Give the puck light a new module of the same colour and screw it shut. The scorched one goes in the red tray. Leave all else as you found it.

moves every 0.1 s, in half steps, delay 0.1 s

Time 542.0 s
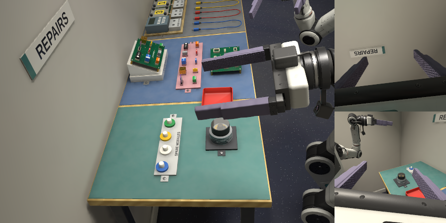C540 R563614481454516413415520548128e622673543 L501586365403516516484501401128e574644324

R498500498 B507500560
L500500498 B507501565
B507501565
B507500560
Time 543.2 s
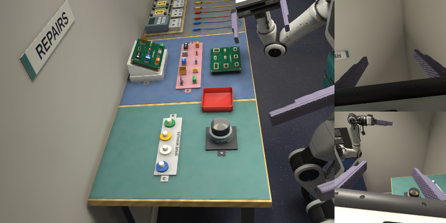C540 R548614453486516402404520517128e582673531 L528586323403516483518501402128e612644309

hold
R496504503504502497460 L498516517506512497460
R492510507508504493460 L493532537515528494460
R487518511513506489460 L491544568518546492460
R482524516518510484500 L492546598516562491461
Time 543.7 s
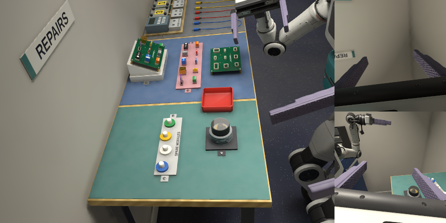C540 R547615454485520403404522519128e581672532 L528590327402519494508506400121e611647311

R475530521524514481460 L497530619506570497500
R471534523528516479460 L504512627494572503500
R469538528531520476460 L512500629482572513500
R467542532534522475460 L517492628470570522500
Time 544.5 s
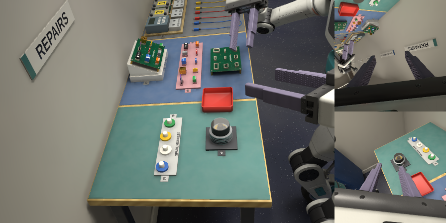C540 R535631465474564428426535558048e574651548 L531595380439523576421475444082e599648314

R468538535533532481500e485434519 L501514591440550552500e423442515
R468538535532532483500e485434515 L491524584439548553500e412450532
R468538537531532485500e485436510 L480540575436546552500e410456544
R468538537532534488500e483438502 L469556565432544550500e417460553
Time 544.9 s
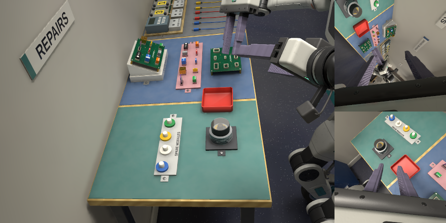C540 R527640473471583453448527581038e571635553 L532598401460541582427431499082e582636318

R470534534529532488500e484442496 L462572557431544547500e425468559
R474530531527530492500e485448494 L459584551431546542500
R479526527523526495500e485460490 L457594545435550535500
R484520521518520496500e491466488 L460598540439552528500e461474543
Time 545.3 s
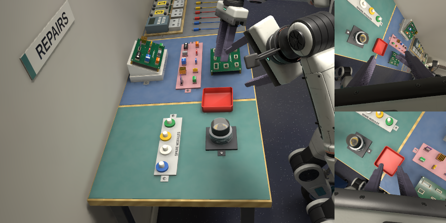C540 R521647481471594481472511595038e567622552 L524613414468568566465427558082e565628331

R487514516513514498500e489474494 L466604534443554521500e470476538
R493508510509510500500e493482496 L470606529446556516500e471476541
R497504505e498490499 L476610528450558509500e471478546
L483608523451562503500e470474552
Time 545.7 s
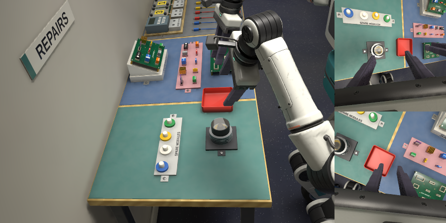C540 R518651484471596495484500599038e565616551 L517636423478588542508459591082e557623341

R500500500500500500500 L487602516450564496500e468468562
L486590508453560490500e468466576
Re500496500 L487560502463548489500e478460566
L489532499474532493500e489454546
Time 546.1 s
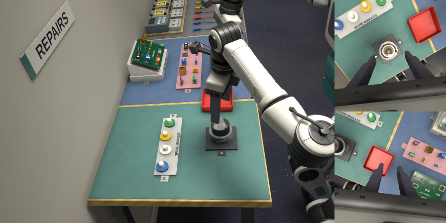C540 R518651485471596496485500599038e565616550 L513659427495599512552492585082e550617356

L495512497486514497500
hold
hold
hold
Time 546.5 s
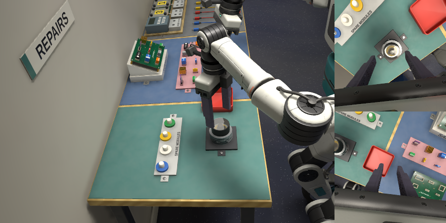C540 R518651485471596496485500599038e565617550 L512663426501600500564500577082e548611363

L501516503502510501488
L502532505500518500500
L504544505500518500500
L504550505500516500500
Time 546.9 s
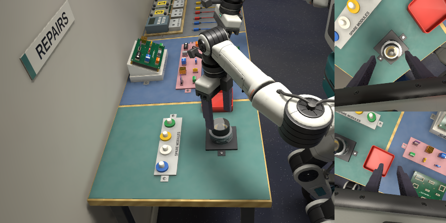C540 R518651485471596496485500599038e565617550 L512667427500600500569500573082e548613362

L501546503
L501534503
L502518501
hold
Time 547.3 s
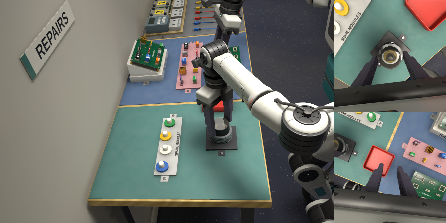C540 R518651485471596496485500599038e565617550 L513676428500600500574500568070e548617362

L500500500
hold
L500500500500500500460
L500500500500500500460
L500500500500500500460
L500500500500500500460
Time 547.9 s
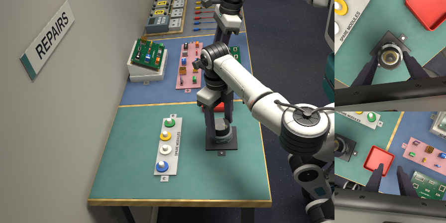C540 R518651485471596496485500599038e565617550 L513677428500600500573500568068e548618362

L500500500500500500490
L500500500500500500490
L500500500500494500490
L500500500500456500500
L500498500500412500500
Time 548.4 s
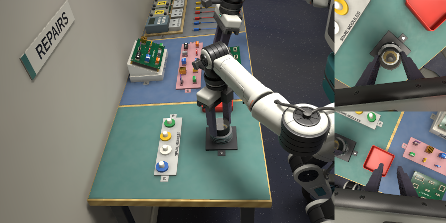C540 R518651485471596496485500599038e565617550 L513677427500600500573500569057e548618362

L500498500500396500500
L500498500500394500500
L500496500500394500500
L500496500500394500500
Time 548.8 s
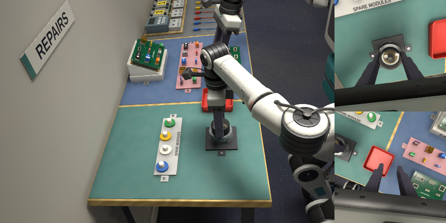C540 R518651485471596496485500599038e565617550 L513677427500600500508500600057e548618362

L500496500500394500500
L500494500500394500500
L500494500500394500500
L500494500500394500500
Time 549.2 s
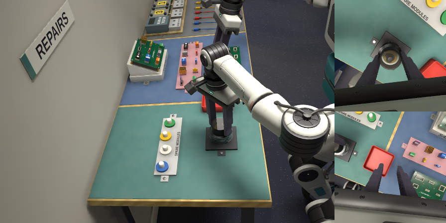C540 R518651485471596496485500599038e565617550 L513677427500600500433500574057e548618362

L499494502500394500500
L499494502500394500500
L499494502500394500500
L499494502500394500500
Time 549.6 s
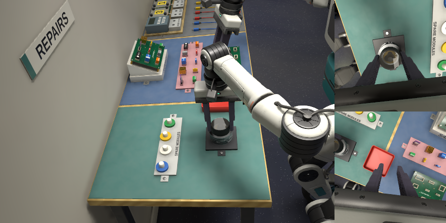C540 R518651484471596496485500599038e565617550 L513677427500600500400500502057e548619361

L499494502500396500500
L499494502500396500500
L499494502500394500500
L499494502500394500500
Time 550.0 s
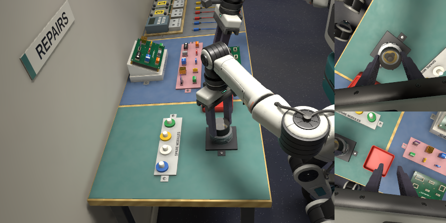C540 R518651485471596496485500599038e565617550 L513677427500600500429500429057e548619361

L499494502500394500500
L499494502500394500500
L499494502500394500500
L499494502500394500500
